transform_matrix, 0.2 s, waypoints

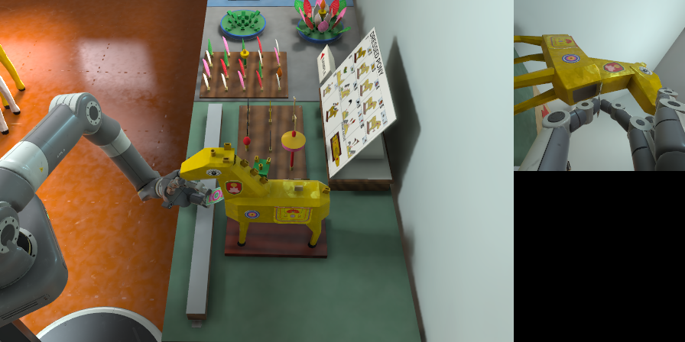R 550 73 181, 40 -77 50, -40 34 85, 0, tips 0 -10 176, 30 106 172, 0 9 178, -30 98 175. Base. Camera 279 -698 1266, 31 55 -78, 87 -50 -1
matrix: 0.825 -0.402 0.396 0.550 0.536 0.339 -0.773 0.073 0.177 0.850 0.496 0.181; gripper: 0.000; thumb: 0.000 -0.010 0.176; index: 0.030 0.106 0.172; middle: 0.000 0.009 0.178; ring: -0.030 0.098 0.175
base: 0.000 0.000 0.000

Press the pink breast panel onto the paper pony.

matrix: 0.834 -0.334 0.440 0.558 0.535 0.291 -0.793 0.068 0.136 0.897 0.421 0.171; thumb: 0.000 -0.002 0.172; index: 0.030 0.108 0.170; middle: 0.000 -0.004 0.172; ring: -0.030 0.094 0.177
